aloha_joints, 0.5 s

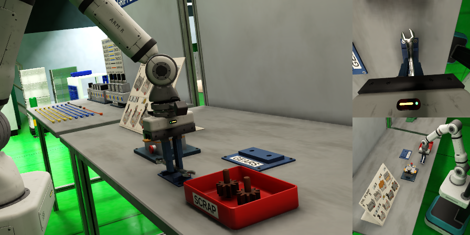R joints 9 21 122 0 37 -115, 486 -64 34, 0 0 -100, -96 -28 0, 13. Torso joints 442. Camera 355 -971 301, 16 97 -17, 97 -18 -13
[0.151, 0.368, 2.133, 0.002, 0.644, -2.008, 0.12, 0.442]

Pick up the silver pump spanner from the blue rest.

[-0.055, 0.215, 2.228, 0.001, 0.701, -2.376, 0.00, 0.442]
